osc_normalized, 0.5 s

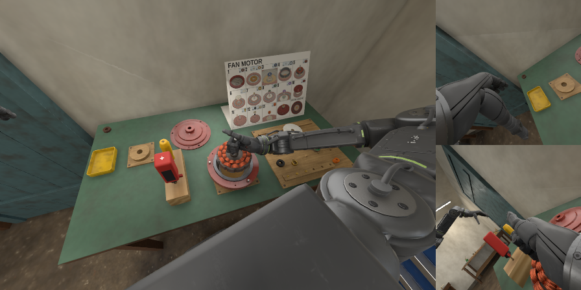R 323 -164 175, -30 95 3, 95 29 8, 0, tips 49 83 66, 19 38 47, 4 36 43, -10 35 40, -24 35 47. L 503 269 317, 0 0 -100, -100 0 0, 81, tips 13 10 103, 18 -89 104, 3 -90 105, -11 -90 102, -24 -88 86. Base. Camera 120 -35 536, 53 -27 -80, -46 -89 0

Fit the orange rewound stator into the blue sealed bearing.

[-0.006, -0.001, -0.148, 0.000, 0.000, 0.000, 1.00, 0.000, 0.000, 0.000, 0.000, 0.000, 0.000, 0.000, 0.000, 0.000, 0.000, 0.000, 0.000, 0.000, 0.000, 0.000, 0.000, 0.000, 0.000, 0.000, 0.000, 0.000, -1.00, 0.000, 0.000, 0.000, 0.000, 0.000, 0.000, 0.000, 0.000, 0.000, 0.000, 0.000, 0.000, 0.000, 0.000, 0.000, 0.000, 0.000, 0.000]
